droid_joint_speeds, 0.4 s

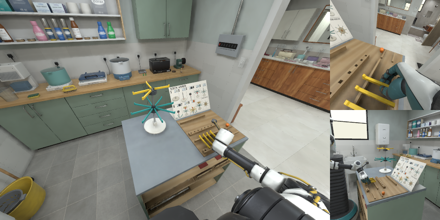R joints -18 54 95 8 -63 120, 374 -607 47, 41 -1 -91, -2 -100 0, 4, tips 15 37 124, 24 56 126, 6 56 125, -9 40 63, -21 39 57. Torso joints 455. Base. Camera 68 -44 692, 72 -34 -60, -43 -90 0

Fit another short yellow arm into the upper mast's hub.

[-0.15, 0.36, 0.25, 0.23, -0.13, 0.21, 1.00, 0.000, 0.000, 0.000, 0.000, 0.000, 0.000, 0.001, -0.004, -0.002, 0.000, 0.000, -0.011, 0.000, 0.001, -0.007, 0.000, 0.000, 0.000, 0.000]
